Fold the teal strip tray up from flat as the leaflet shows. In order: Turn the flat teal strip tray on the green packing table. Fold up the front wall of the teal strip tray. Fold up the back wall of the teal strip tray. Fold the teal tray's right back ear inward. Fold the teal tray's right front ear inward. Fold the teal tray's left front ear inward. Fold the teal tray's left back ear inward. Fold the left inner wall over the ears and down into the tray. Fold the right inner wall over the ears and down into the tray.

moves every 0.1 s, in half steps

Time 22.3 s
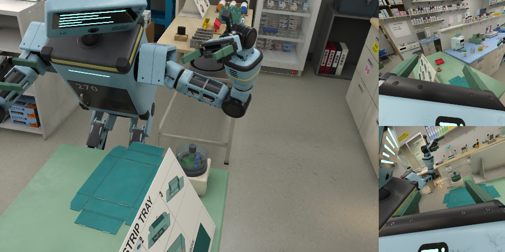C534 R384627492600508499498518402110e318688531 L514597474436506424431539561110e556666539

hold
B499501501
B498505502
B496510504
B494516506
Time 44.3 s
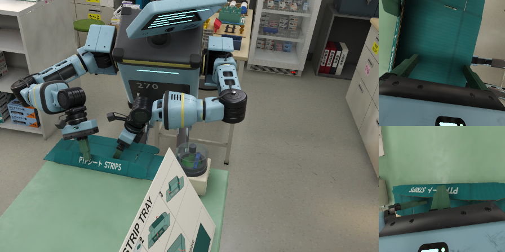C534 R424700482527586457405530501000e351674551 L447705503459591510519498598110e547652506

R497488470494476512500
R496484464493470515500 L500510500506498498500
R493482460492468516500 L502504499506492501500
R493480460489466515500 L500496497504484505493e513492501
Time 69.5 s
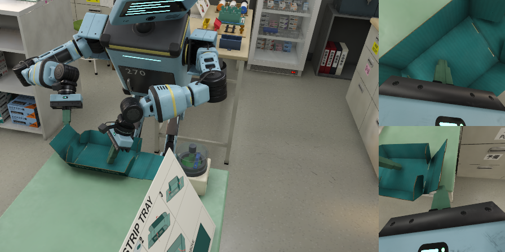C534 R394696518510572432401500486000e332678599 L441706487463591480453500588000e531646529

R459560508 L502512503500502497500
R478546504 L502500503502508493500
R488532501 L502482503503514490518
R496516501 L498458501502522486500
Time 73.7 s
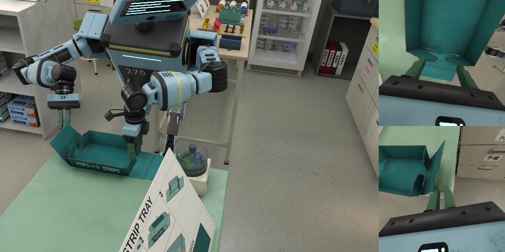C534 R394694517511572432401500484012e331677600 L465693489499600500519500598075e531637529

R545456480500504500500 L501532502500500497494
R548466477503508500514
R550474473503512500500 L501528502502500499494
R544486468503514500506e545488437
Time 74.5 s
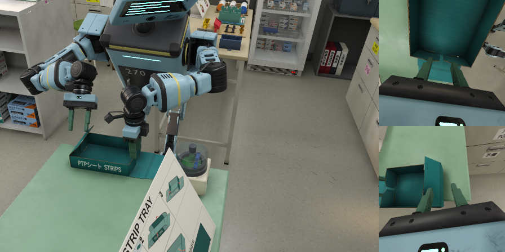C534 R412686504498576435400500502045e350674575 L465695489500600500519500598045e531637529

R520534463502514499500
R515542474502514499494
R514542485502514499500 L503516500
R508542494500514500494
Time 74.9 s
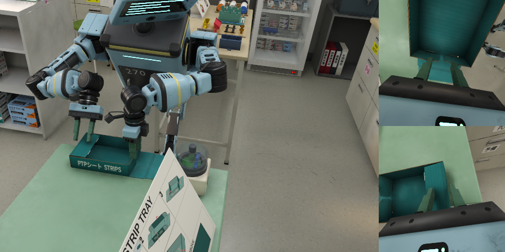C534 R415693500493577436401501512039e357678571 L465695489500600499519501598045e531637529

R500542500500514500500
R496538501501510502494
R494536502
R496530501500502500495
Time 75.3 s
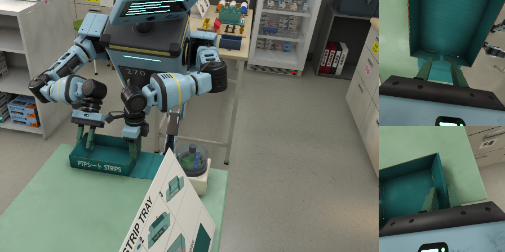C534 R414702500488577437402500519023e359682572 L465695489500600499519501598045e531637529

R494522499500500500500
R496514498500500500494
R496508498
R496506498501500502494
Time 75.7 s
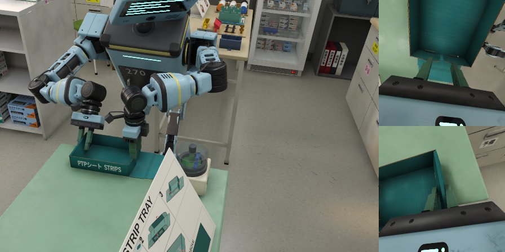C534 R414704500489576436402501519018e358683574 L465695489500600499519501598045e531637529

R494504499
R494502499
R493500500501502502494
R492498499
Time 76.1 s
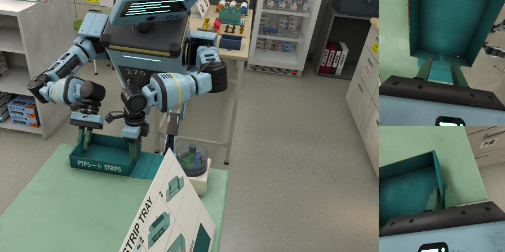C534 R413704500489576436402501519012e357683574 L465695489500600499519501598045e531637529

R493498498502500503496
R494498499
R496498498501502502497
hold
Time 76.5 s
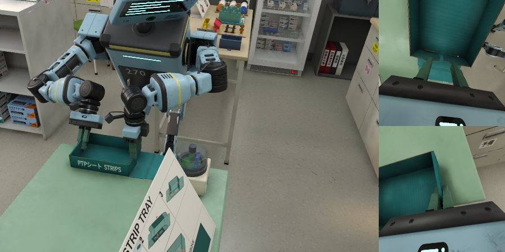C534 R412703501488577437402500518007e357683574 L465695489500600499519501598046e531637529

R499500498500502500497
R499500498
R499504498
R500510500
R501516502500502500504
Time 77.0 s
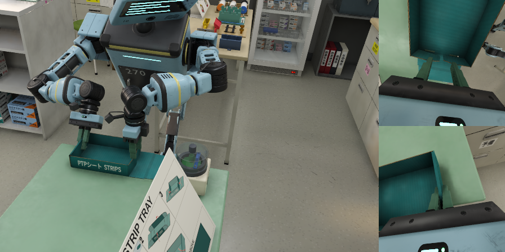C534 R412703501489576437402501518006e357683574 L465695489500600499519501598046e531637529

R501520502
R501524502
R501526502
R501528502
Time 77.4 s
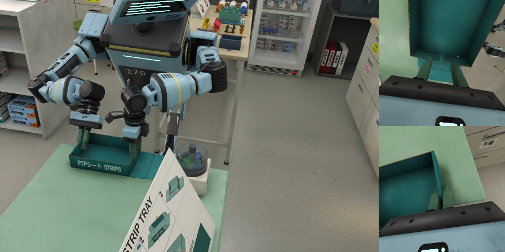C534 R412704501489576436402501518006e356683575 L465695489500600499519501598046e531637529

hold
hold
hold
L500516500502500499500
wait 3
R501512502503502500520
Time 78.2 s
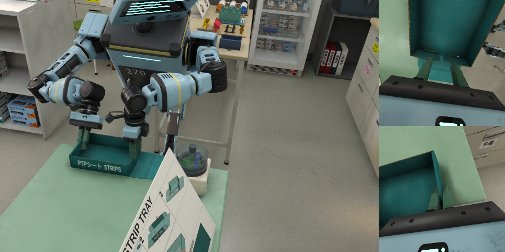C534 R412704501488576436402501518006e356683575 L465695489500600499519501598046e531637529

R501502502 L500514500
R499490498 L501504502
R500490500 L501492502501498502500
R500486500 L505476506497486510500
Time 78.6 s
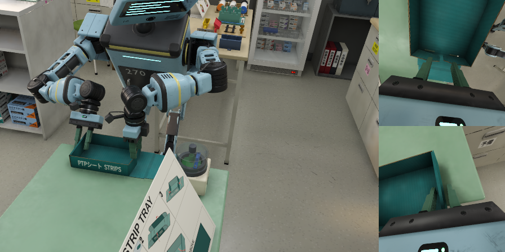C534 R412703501488577437402500519026e357683574 L465695489500600500518500598047e531637530

R502474499 L510460510492474516495
R503460500 L521466519491470519500
R503452500500498500500e495462486 L527480527493470520489
R505448496504488502500e491454487 L530492530493470520500
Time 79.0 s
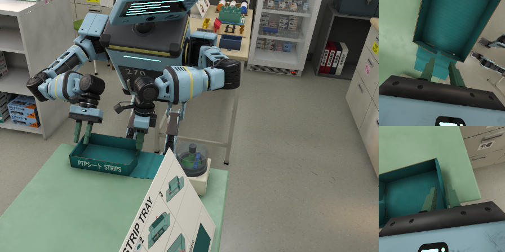C534 R413696501488577437402500518026e357678572 L469688493487599493497507600031e545634532

R510450493510476503492e493458488 L532498534493470520489
R527466485511468502500 L532500534491470519500
R542482479511466502487 L532500534491468519490
R548492477510466503500 L532502534493468520500
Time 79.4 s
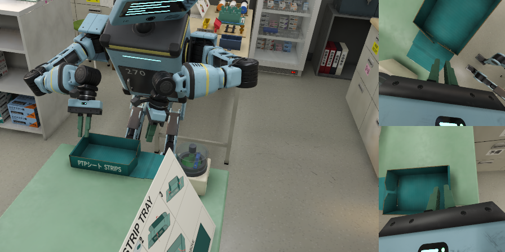C534 R417688499498580441400498500012e358671568 L475687499477596483476512596013e561635538

R548498474510466503496 L534504532493470520490
R548504474511466505500 L534512530493470520500
R548510477511466505495 L531520525493470520500
R537526483511466502500 L528530514493470520500
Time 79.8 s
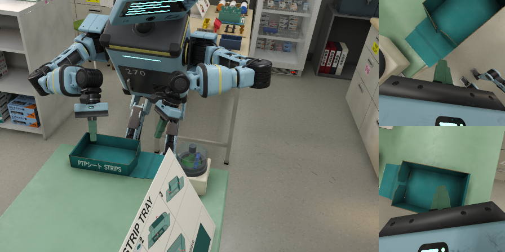C534 R427688493511585448403497475000e365668564 L482689505468590470453512587000e575639546

R522544489511466502500 L525538507491470519500e540522528
R509554496510466503500 L522542503491470519500
R504554499510466503500 L518540501493470520500
R503550500510468503500 L520542500493468520500
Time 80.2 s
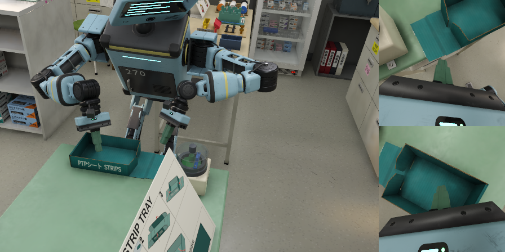C534 R432698491522589461415498448000e367671563 L488698507463582455431508572000e583645552

R501546502510472503500 L520542500491468519500
R500536503507484502500 L520542500490468520500
R500526500 L519540499491472519500
R500516500 L512524499494482512500
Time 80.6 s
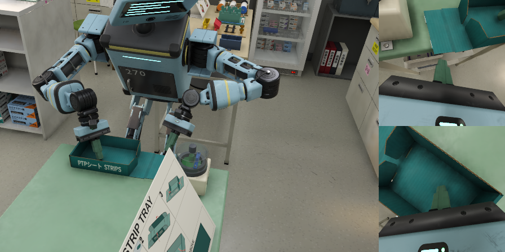C534 R432706492526591469422500437000e368674564 L493707507464573442416501554000e587653556

R500510500 L504508499498494504500
R500512500500500500500
R500514500
hold
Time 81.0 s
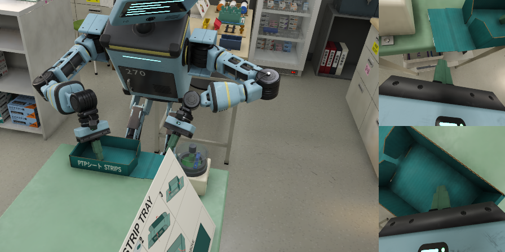C534 R432707492526591468422500437000e368674564 L493708507464572440414500552000e587655556

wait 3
L500502497
hold
L500502497
hold
hold
L499524496500498500500
L499542488500496500500
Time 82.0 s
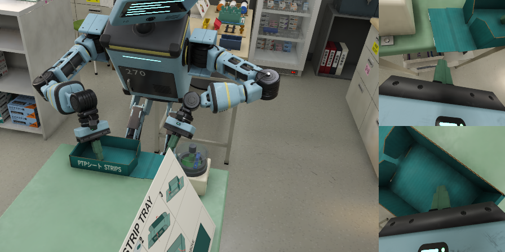C534 R432707492526591468422500437000e368674564 L493710506465572440414500551000e587655556

L498534477e486508488
L494514468
L495502469
L496496478
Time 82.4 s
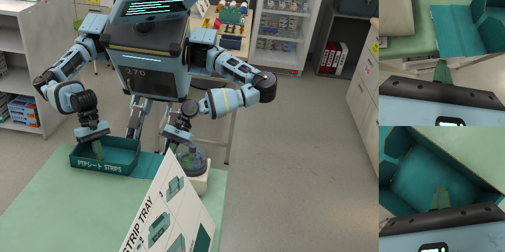C534 R432707492526591468422500437000e368674564 L492714501465572440413500550000e584657553

L501470487
L501448494
L499442496
L494448492
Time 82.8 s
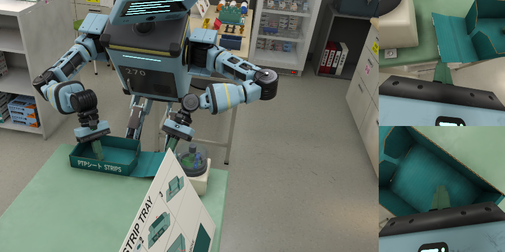C534 R432707492526591468422500437000e368674564 L492705499465572440414500550000e585653554

L486452491e489470488
L477452489500500500512e483472483
L470450493e480476480
L465450493500498500524e468476474
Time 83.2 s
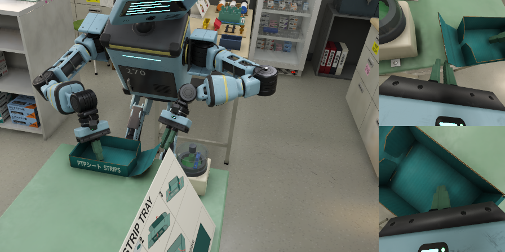C534 R432707491526591468422499437000e368674564 L488694498465572440413500550012e582647551

L456454495502496499500
L449460495502494499514
L446472495502492499500
L447480492502488499506
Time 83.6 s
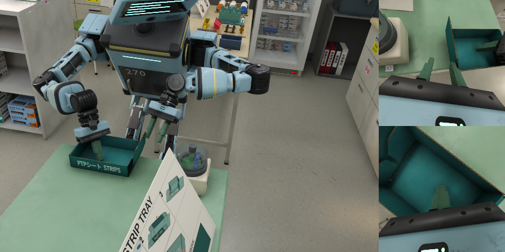C534 R432707491526591467422500437000e368674564 L479686497468573439412500547039e571643543

L452490486503486498500
L459500478503484498500
L461508471504484499500e440494472
L461518471504484499500e439498475
